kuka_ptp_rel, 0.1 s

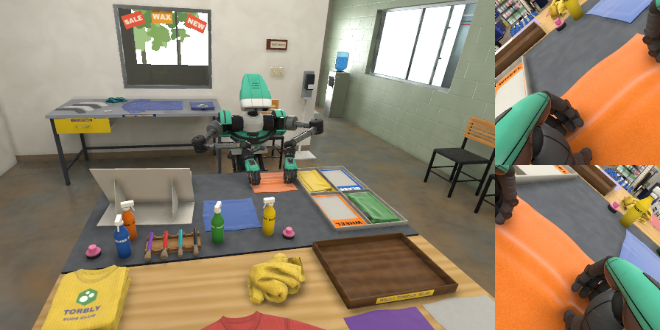R joints 88 41 -70 103 49 -72 53, 619 -84 16, 4 7 -100, 99 16 5, 27, tips 16 29 123, 21 72 126, 4 70 125, -13 73 122, -28 75 109. L joints 117 44 -105 102 64 -55 62, 624 101 17, 2 -8 -100, -99 15 -4, 32, tips 15 -26 124, 21 -72 125, 4 -73 125, -13 -73 122, -28 -75 110. Torso joints 134. Base. Camera 2096 -459 806, -89 19 -41, 20 98 4

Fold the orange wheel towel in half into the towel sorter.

R: GRIP(46.4)
R: SET_thumb({thumb_x 0.0, thumb_y -1.9, thumb_z 0.1})
L: GRIP(42.8)
L: SET_thumb({thumb_x -0.2, thumb_y 1.5, thumb_z -0.1})
